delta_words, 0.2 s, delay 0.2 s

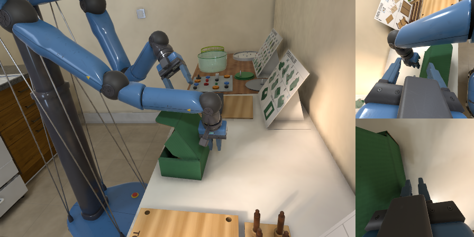R 83 545 776, 8 95 30, 96 0 -27, 21. L -24 313 829, 31 63 -71, -81 56 14, 70. Base. Camera 1426, -5 47 88, 99 11 0

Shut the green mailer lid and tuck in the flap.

R down 1 tipaway 0 L down 2 near 10 tipaway 4 cw 2 tipright 5 B500500500
